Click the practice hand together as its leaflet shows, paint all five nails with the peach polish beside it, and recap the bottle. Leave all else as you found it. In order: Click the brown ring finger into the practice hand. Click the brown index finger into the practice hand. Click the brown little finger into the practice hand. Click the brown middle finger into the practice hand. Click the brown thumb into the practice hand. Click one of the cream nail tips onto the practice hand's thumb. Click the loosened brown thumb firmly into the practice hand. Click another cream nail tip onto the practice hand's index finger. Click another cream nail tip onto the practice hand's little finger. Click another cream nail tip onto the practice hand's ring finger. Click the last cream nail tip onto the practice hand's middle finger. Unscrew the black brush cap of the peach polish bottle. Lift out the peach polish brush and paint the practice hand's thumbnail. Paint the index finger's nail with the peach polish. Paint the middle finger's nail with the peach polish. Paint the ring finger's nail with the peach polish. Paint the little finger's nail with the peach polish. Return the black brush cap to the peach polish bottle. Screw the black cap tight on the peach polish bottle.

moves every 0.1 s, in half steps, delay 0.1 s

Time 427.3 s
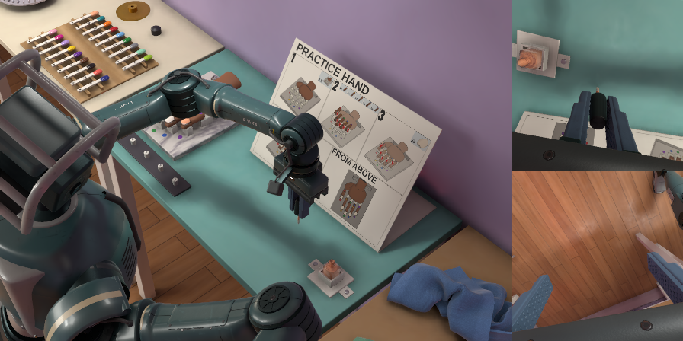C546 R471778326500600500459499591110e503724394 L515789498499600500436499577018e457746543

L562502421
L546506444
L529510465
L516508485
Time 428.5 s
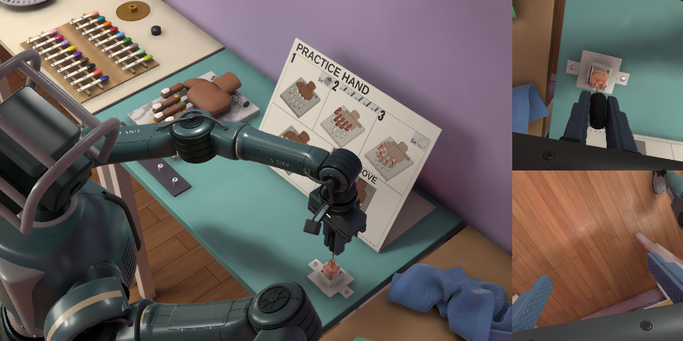C546 R471778326500600501459499591110e503724394 L530790478500600500437500577018e464746513

hold
hold
hold
L498510500
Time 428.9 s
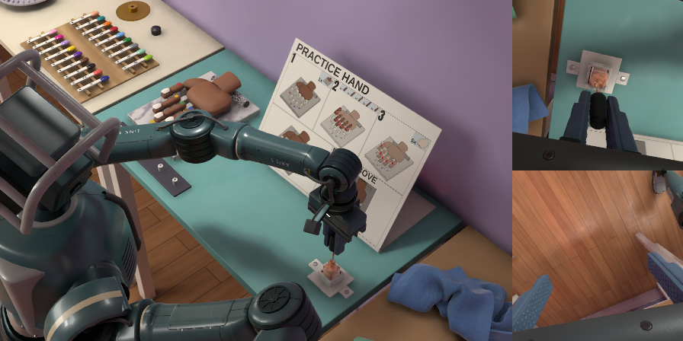C546 R471778326500600501459499591110e503724394 L530790478500600500437500577018e464746513

L498520502
L498532502
L500538500
L500538500
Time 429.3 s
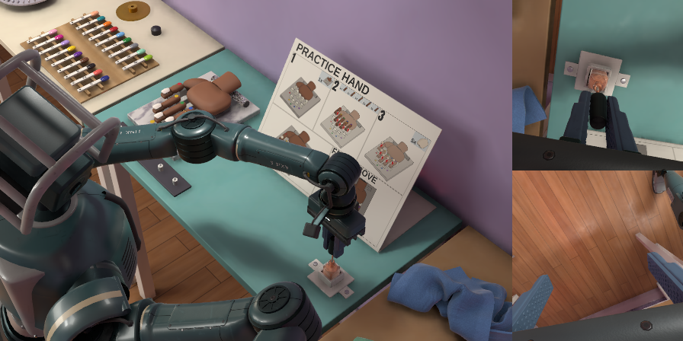C546 R471778326500600501459499591110e503724394 L529794479500600500437500577018e464748514

L500530500
L500518500
hold
hold
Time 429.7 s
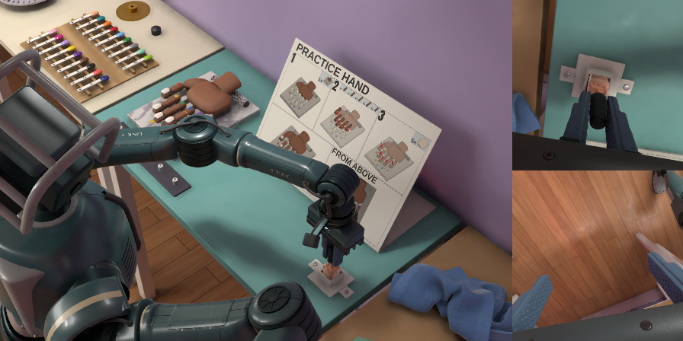C546 R471778326500600501459499591110e503724394 L529801479500600500437500577018e464751515

hold
hold
hold
hold
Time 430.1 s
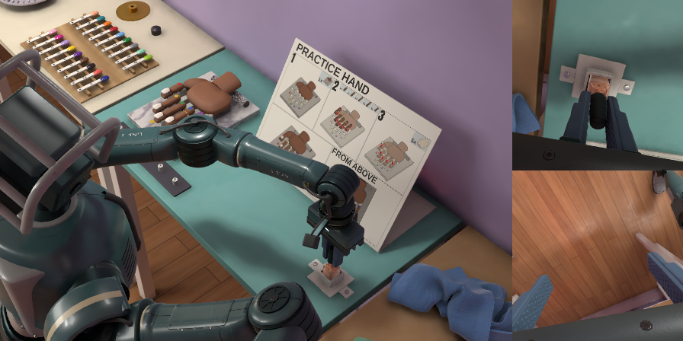C546 R471778326500600501459499591110e503724394 L529801479500600500437500577018e464751515

L500486500
L500470500
L500456500
L497452505
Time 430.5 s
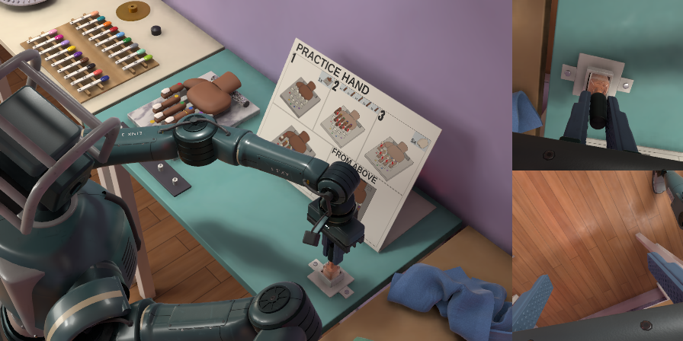C546 R471778326500600501459499591110e503724394 L530798479500600500437500577018e464750515

L480456527
L458466553
L436482579
L424494593
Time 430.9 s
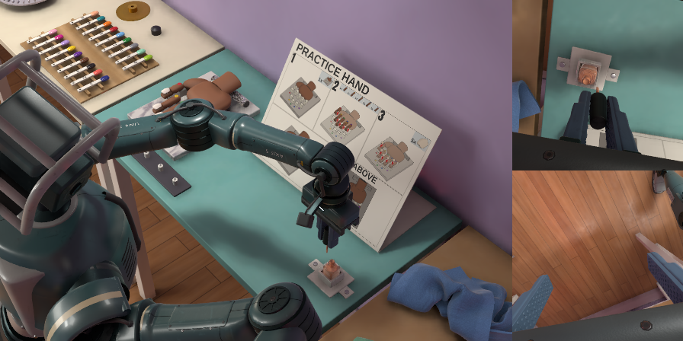C546 R471778326500600501459499591110e503724394 L525789484500600500437500577018e463745524

L415500603
L412500605
L410500608
L410500610
